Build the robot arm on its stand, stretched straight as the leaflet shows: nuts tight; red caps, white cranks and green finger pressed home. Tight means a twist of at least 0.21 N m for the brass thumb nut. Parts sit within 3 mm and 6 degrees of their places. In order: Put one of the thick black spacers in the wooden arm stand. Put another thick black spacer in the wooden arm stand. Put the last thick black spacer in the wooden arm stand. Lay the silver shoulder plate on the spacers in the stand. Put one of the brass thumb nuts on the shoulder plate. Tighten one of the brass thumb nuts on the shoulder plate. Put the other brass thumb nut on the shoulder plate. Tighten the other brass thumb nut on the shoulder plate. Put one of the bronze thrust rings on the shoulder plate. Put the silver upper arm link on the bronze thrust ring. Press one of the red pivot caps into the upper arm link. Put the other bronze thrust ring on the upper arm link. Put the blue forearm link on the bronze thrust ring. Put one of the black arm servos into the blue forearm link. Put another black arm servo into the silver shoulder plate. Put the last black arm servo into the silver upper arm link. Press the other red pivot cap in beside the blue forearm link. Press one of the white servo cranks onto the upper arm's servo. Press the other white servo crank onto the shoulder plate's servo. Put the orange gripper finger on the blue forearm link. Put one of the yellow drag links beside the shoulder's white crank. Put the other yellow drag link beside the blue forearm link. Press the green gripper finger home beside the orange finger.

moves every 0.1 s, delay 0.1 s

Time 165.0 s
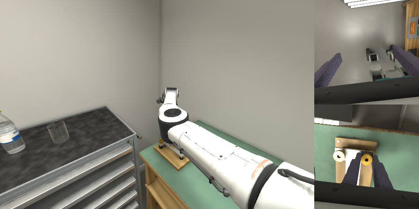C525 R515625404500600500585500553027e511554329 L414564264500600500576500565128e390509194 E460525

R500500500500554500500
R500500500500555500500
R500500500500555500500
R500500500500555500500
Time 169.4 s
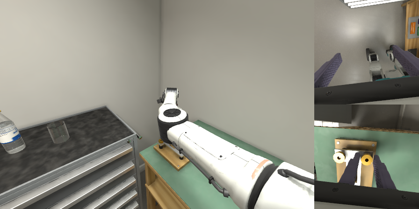C525 R515625404500600500575500566034e510554329 L414564265500600500576500565128e390509194 E460525

R500500500499446500500
R500500500500446500500
R500500500500446500500
R500500500500445500500
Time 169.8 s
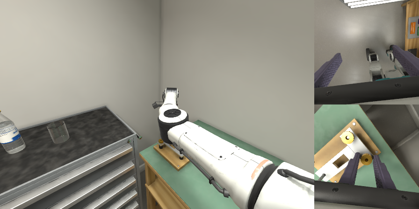C525 R515625404500600500502500600034e511554329 L414564264500600500576500565128e390509194 E460525

R500500500500445500500e501505500
R500500499500446500500
R500500499500446500500
R500500500499449500500
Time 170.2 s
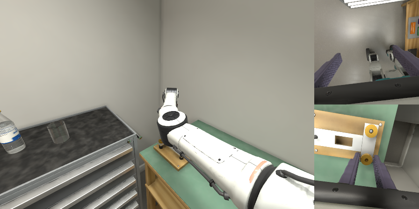C525 R515625404500600500428500569034e510556329 L414564265500600500576500565128e390509194 E460525

R500500500499468500500
R501500500500489500500
R500500500
R499500500500500500466
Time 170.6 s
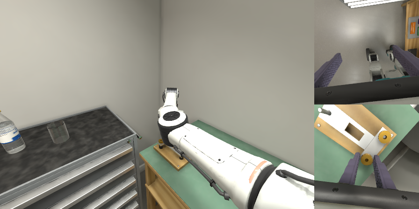C525 R515625404500600500407500537034e511556329 L414564264500600500576500565128e390509194 E460525

hold
hold
hold
hold
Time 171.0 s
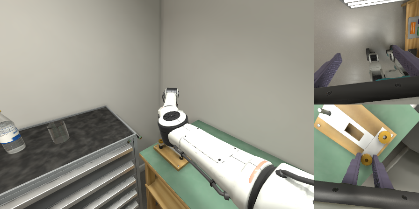C525 R515625404500600500407500537027e511556329 L414564264500600500576500565128e390509194 E460525

hold
R500500500500504500500
R500500500500523500500
R500500500500544500500
R500500500500553500500
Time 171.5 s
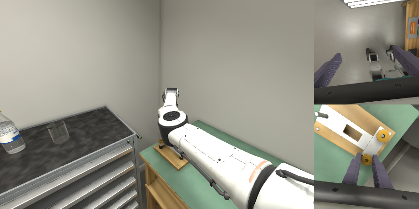C525 R515625404500600500413500550027e511556329 L414564264500600500576500565128e390509194 E460525

R500500500500554500500
R500500500500554500500
R500500500500555500500
R500500500500555500500
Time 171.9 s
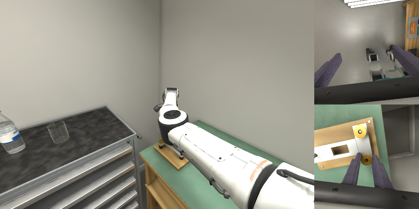C525 R515625404500600500477500597027e511555329 L414564264500600500576500565128e390509194 E460525

R500500500500555500500
R500500500500554500500
R500500499500554500500
R500500499500555500500
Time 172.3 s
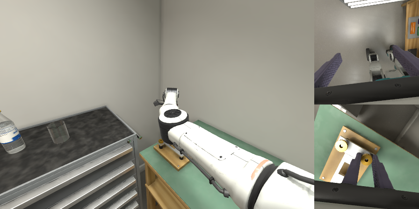C525 R515625404500600500556500583027e511555329 L414564264500600500576500565128e390509194 E460525

R500500499500555500500
R500500499500554500500
R500500499500554500500
R500500499500555500500
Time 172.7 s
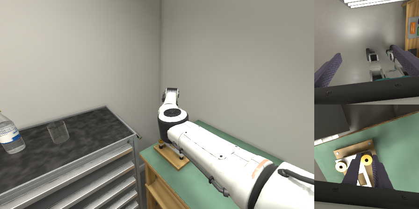C525 R515625404500600500599500515027e510554329 L414564264500600500576500565128e390509194 E460525

R500500499499555500500
R499500499499554500500
R499500499500554500500
R499500499500555500500
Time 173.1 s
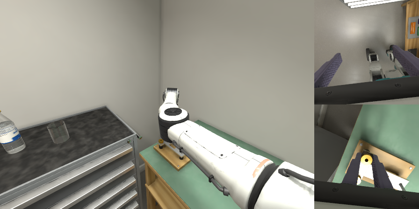C525 R516625404500600500578500437027e511553329 L414564264500600500576500565128e390509194 E460525

R499500499500555500500
R499500499500554500500
R499500500500554500500
R499500500500555500500
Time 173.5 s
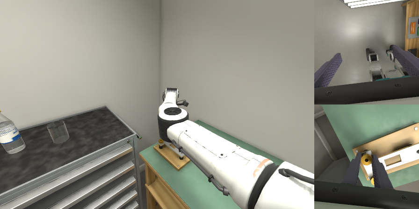C525 R516625404500600500506500400027e510553329 L414564264500600500576500565128e390509194 E460525

R499500500500555500500
R499500500500554500500
R499500500500554500500
R499500500500555500500
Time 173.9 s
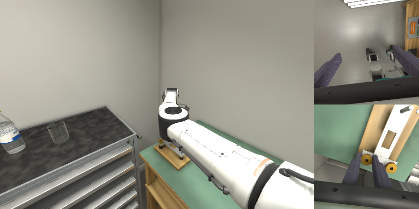C525 R515625404500600500431500428027e510553329 L414564265500600500576500565128e390509194 E460525

R499500500500551500500
R499500500500531500500
R499500500500511500500
hold
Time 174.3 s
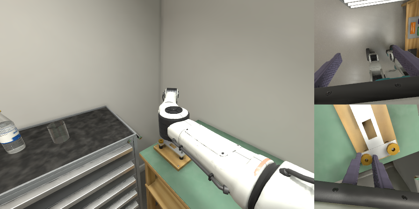C525 R515625404500600500401500487027e510552330 L414564264500600500576500565128e390509194 E460525

hold
R500500500500499500510
R500500500500499500507
hold
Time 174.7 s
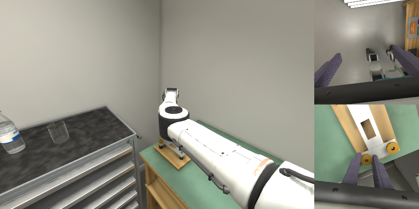C525 R515625404500600500401500489027e510552330 L414564264500600500576500565128e390509194 E460525

hold
R500500500500497500500
R500500500500477500500
R500500500500456500500
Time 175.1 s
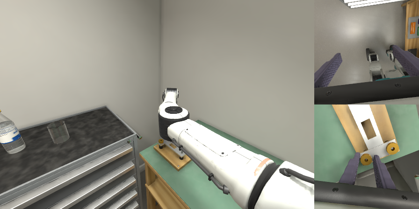C525 R515625404500600500402500482034e510552329 L414564264500600500576500565128e390509194 E460525

R500500500500447500500
R500500500500446500500
R500500500500446500500
R501500500500446500500
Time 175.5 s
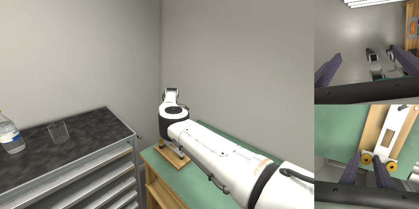C525 R515625404500600500443500418034e510552329 L414564264500600500576500565128e390509194 E460525

R501500500500445500500
R500500500500445500500e500505499
R500500500500446500500
R500500500500446500500
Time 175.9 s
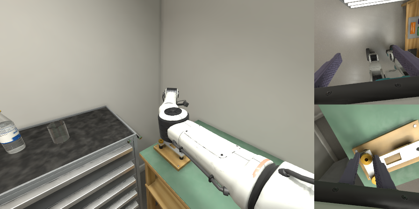C525 R515625404500600500522500403034e510553329 L414564264500600500576500565128e390509194 E460525

R500500500500445500500
R500500500500445500500
R500500500500446500500
R500500500500446500500
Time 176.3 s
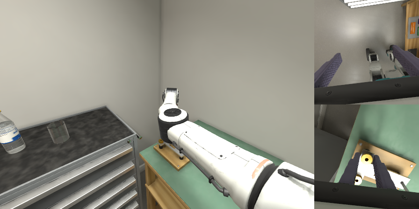C525 R515625404500600500587500451034e510554329 L414564264500600500576500565128e390509194 E460525

R500500500500445500500
R500500500500445500500
R500500500500446501500
R500500500500446501500
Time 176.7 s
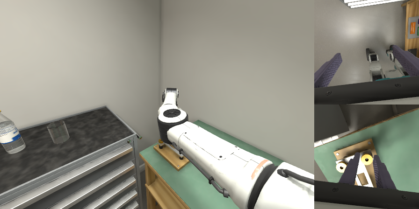C525 R515625404500600500595500531034e510554329 L414564264500600500576500565128e390509194 E460525

R500500500500445500500
R500500500500445500500
R500500500500445500500
R501500500500446500500
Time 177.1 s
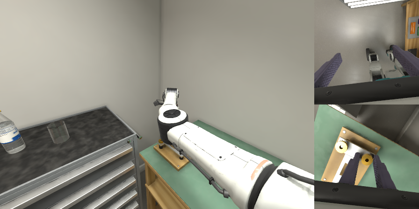C525 R515625404500600500541500591034e510555329 L414564264500600500576500565128e390509194 E460525

R500500500500446500500
R500500500500445500500
R500500500500445500500
R500500500500446500500
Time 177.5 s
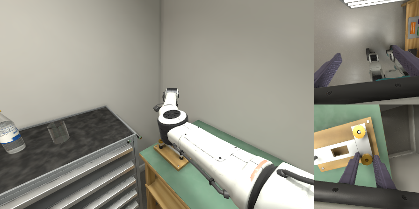C525 R515625404500600500461500592034e511555329 L414564264500600500576500565128e390509194 E460525

R500500500500446500500
R500500500500449499500
R500500500500468499500
R500501500500489500500
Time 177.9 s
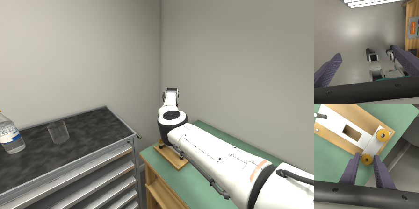C525 R515625404500600500408500540034e511556329 L414564264500600500576500565128e390509194 E460525

hold
R500500500500501500466
hold
R499500500500500500500
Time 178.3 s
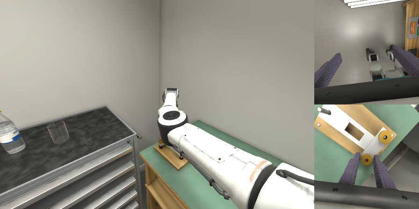C525 R515625404500600500407500536033e511556329 L414564264500600500576500565128e390509194 E460525

R500500500
R500500500500504500500
R500500500500523500500
R500500500500543500500
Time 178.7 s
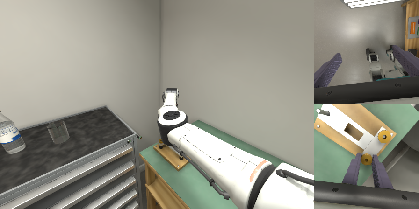C525 R515625404500600500410500543027e511556329 L414564264500600500576500565128e390509194 E460525

R500500500500552500500
R500500500500554500500
R500500500500555500500
R500500499500555500500
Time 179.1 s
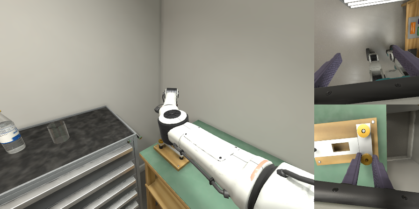C525 R515625404500600500466500594027e511555329 L414564264500600500576500565128e390509194 E460525

R500500499500554500500
R500500499500554500500
R500500499500555500500
R500500499500555500500
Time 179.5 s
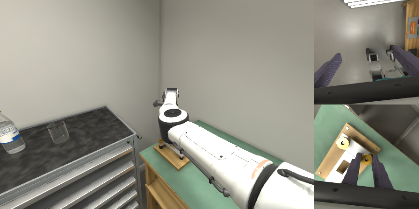C525 R515625404500600500546500589027e511554329 L414564264500600500576500565128e390509194 E460525

R500500499500555500500
R500500499500555500500
R500500499500554500500
R500500499500554500500
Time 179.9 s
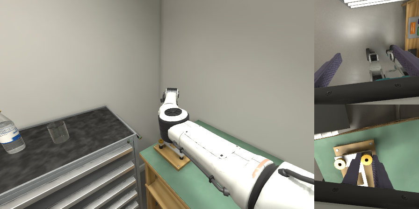C525 R515626404500600500597500526027e511554329 L414564264500600500576500565128e390509194 E460525

R500500499500555500500
R500500499500555500500
R500500499500554500500
R500500499500554500500
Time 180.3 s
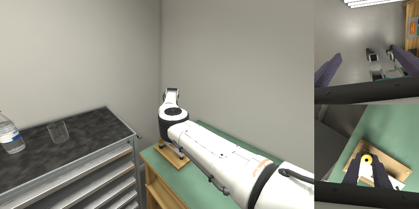C525 R515626404500600500584500446027e510553329 L414564264500600500576500565128e390509194 E460525

R500500499500555500500
R499500499500555500500
R499500499500555500500
R499500499500554500500
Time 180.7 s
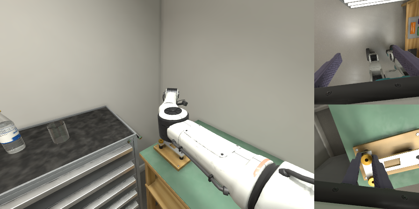C525 R515626404500600500517500402027e510553329 L414564264500600500576500565128e390509194 E460525

R500500499500554500500
R500500499500555500500
R500500499500555500500
R499500499500554500500
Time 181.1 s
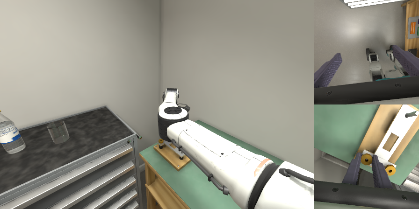C525 R516626404500600500439500421027e510553329 L414564264500600500576500565128e390509194 E460525

R499500500500554500500
R500500500500551500500
R500500500500532500500
R500500500500511500500
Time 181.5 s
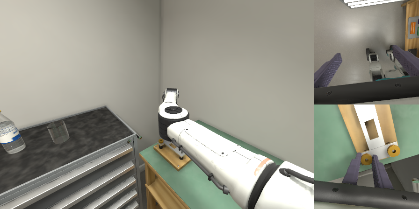C525 R515626404500600500401500484027e510552329 L414564264500600500576500565128e390509194 E460525

hold
hold
R500500500500500500510
R500500500500500500507
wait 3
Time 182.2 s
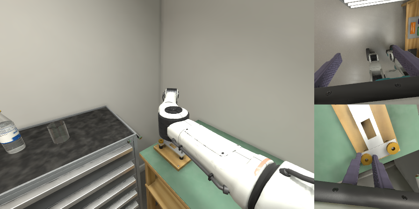C525 R515626404500600500401500488027e510552329 L414564264500600500576500565128e390509194 E460525

hold
R500500500500488500500
R500500500500466500500
R500500500500451500500
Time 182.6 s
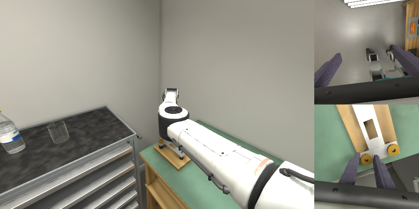C525 R515626404500600500403500474034e510552329 L414564264500600500576500565128e390509194 E460525

R500500499500446500500
R500500499500446500500e500504500
R500500500500446500500
R500500500500446500500
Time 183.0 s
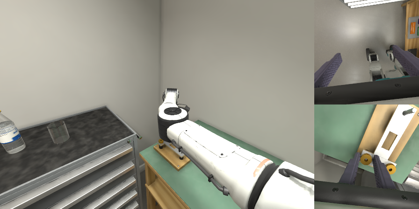C525 R515626404500600500452500412034e510553329 L414564265500600500576500565128e390509194 E460525

R500500500500446500500
R500500500500446500500
R500500500500446500500
R500500500500446500500
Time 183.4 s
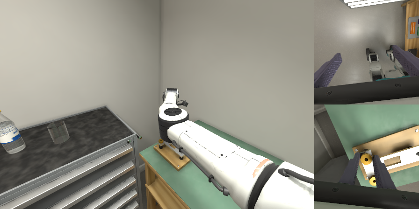C525 R515626404500600500532500405034e510553329 L414564264500600500576500565128e390509194 E460525

R500500500500446500500
R500500500500446500500
R500500500501446500500
R500500500500446500500
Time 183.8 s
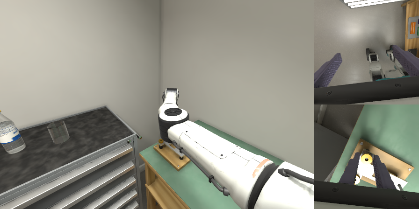C525 R515626404500600500591500459034e511554329 L414564264500600500576500565128e390509194 E460525

R500500500500446500500
R501500501500446500500
R499501500500446500500
R500500500500458500500
